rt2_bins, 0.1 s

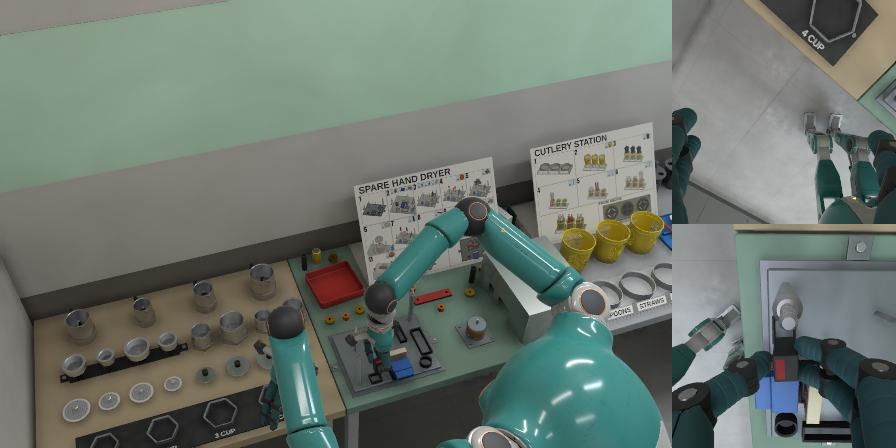R 439 59 940, -1 -1 -100, 85 -53 0, 15, tips 0 -17 145, 12 16 146, -12 16 147. L 485 329 1085, 0 0 -100, 0 -100 0, 126, tips 0 75 145, 12 -74 147, -12 -74 147. Base. Camera -94 947 2346, 44 -59 -68, -81 -59 -1

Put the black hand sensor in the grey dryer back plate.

0 128 129 127 128 128 126 253 128 128 128 128 128 128 128 128 128 128 128 128 128 128 128 0 128 128 128 128 128 128 128 128 128 128 128 128
